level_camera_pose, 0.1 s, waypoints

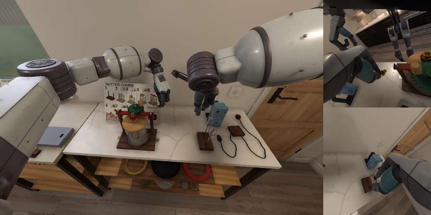R 184 358 401, -1 100 0, 75 0 66, 10, tips 21 36 154, 23 80 155, 9 54 93. L 3 421 527, 4 100 -8, -51 9 86, 0, tips 21 -49 153, 25 -67 155, 9 -55 79. Base. Head 4 41. Camera 676, 0 65 76, 100 0 0
R546590350499600500575500566010t500500500i500500500m500500500 L501605382504600492449509586000t500500500i500500500m500500500 B500500500 E500500

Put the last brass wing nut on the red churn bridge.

R546590350500600500576500565011t501500499 L499602381506600493435509575000t502485495i502515494 E499500
